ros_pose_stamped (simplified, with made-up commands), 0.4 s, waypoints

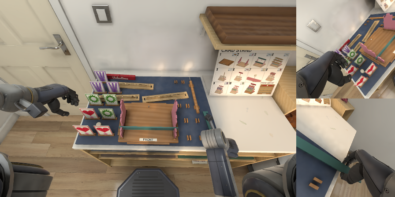R 264 -350 35, 0 -4 -100, 2 -100 4, 25, tips 15 27 124, 24 67 125, 6 67 125, -10 42 56, -22 42 51. L 348 289 280, 0 0 -100, -95 32 0, 30, tips 15 -24 124, 21 -69 125, 4 -69 125, -12 -70 122, -28 -72 109. Base. Head 0 54. Camera 104 1 682, 58 0 -81, 0 -100 0
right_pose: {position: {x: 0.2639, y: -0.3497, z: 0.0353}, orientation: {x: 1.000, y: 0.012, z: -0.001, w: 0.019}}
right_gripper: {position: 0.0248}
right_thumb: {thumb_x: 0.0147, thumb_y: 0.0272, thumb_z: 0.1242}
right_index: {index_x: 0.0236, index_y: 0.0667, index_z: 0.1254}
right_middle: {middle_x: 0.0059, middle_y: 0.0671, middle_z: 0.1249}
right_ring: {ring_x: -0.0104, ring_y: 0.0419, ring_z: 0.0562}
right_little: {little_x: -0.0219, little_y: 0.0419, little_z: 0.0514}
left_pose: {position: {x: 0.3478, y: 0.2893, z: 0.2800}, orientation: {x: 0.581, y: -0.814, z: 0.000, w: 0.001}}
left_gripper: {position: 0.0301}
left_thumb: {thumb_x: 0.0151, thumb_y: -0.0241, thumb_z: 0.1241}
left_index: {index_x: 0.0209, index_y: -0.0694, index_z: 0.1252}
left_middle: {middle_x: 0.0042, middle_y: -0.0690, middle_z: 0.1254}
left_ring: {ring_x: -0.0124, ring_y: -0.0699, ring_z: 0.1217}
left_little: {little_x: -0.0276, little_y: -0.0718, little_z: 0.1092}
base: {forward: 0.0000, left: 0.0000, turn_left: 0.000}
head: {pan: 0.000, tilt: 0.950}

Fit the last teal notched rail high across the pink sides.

right_pose: {position: {x: 0.2942, y: -0.3451, z: 0.0477}, orientation: {x: 1.000, y: 0.011, z: -0.001, w: 0.019}}
right_gripper: {position: 0.0103}
right_thumb: {thumb_x: 0.0164, thumb_y: 0.0471, thumb_z: 0.1183}
right_index: {index_x: 0.0219, index_y: 0.0561, index_z: 0.1225}
right_middle: {middle_x: 0.0056, middle_y: 0.0584, middle_z: 0.1220}
right_ring: {ring_x: -0.0106, ring_y: 0.0421, ring_z: 0.0561}
right_little: {little_x: -0.0212, little_y: 0.0410, little_z: 0.0522}
left_pose: {position: {x: 0.3481, y: 0.2893, z: 0.2799}, orientation: {x: 0.581, y: -0.814, z: 0.000, w: 0.002}}
left_gripper: {position: 0.0298}
left_thumb: {thumb_x: 0.0153, thumb_y: -0.0242, thumb_z: 0.1246}
left_index: {index_x: 0.0209, index_y: -0.0688, index_z: 0.1252}
left_middle: {middle_x: 0.0041, middle_y: -0.0690, middle_z: 0.1249}
left_ring: {ring_x: -0.0124, ring_y: -0.0698, ring_z: 0.1217}
left_little: {little_x: -0.0275, little_y: -0.0717, little_z: 0.1092}
base: {forward: 0.0000, left: -0.0001, turn_left: 0.000}
